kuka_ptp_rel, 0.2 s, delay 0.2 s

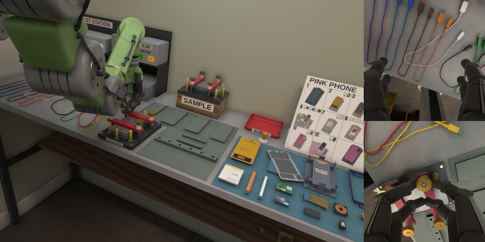R joints -28 30 11 73 118 151 156, 537 48 81, 0 0 -100, 98 -18 0, 20, tips 18 -18 147, 18 18 146, -18 6 142, -18 -6 143. L joints 34 9 73 25 127 138 -147, 496 480 145, 0 0 -100, 50 -87 0, 126, tips 18 74 147, 18 -74 147, -18 -74 147, -18 74 147. Torso joints 747. Base. Camera -122 -545 498, 77 43 -46, 54 -84 11

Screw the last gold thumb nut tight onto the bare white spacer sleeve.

R: PTP_REL {A1 0.00, A2 0.01, A3 -0.06, A4 0.05, A5 0.09, A6 -0.09, A7 0.43}
R: GRIP(5.1)
L: PTP_REL {A1 0.00, A2 -0.13, A3 0.14, A4 0.03, A5 -0.04, A6 0.05, A7 -0.04}
